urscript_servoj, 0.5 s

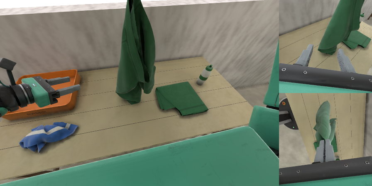R joints 137 18 -106 69 -48 104 -38, 580 -83 611, 0 3 -100, 100 -2 0, 2. L joints 91 83 -89 144 66 -29 27, 462 187 352, 60 -68 -42, -76 -66 -1, 60. Torso joints 674. Base. Head -12 52. Camera 128 -14 658, 60 -13 -79, -21 -98 0
servoj([2.3827, 0.3136, -1.8541, 1.2126, -0.8297, 1.8148, -0.6613]) # right
rq_move(251) # right
servoj([1.5887, 1.4421, -1.5597, 2.5186, 1.1597, -0.4981, 0.4744]) # left
rq_move(116) # left
set_torso([0.674])
set_base([0.000, 0.000, 0.0000])
set_head([-0.2093, 0.9060])

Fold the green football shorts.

servoj([2.4067, 0.3127, -1.8905, 1.2060, -0.8170, 1.7834, -0.4357]) # right
rq_move(253) # right
servoj([1.5343, 1.3769, -1.5552, 2.4975, 0.9936, -0.4615, 0.5993]) # left
rq_move(109) # left
set_base([0.000, 0.000, 0.0003])
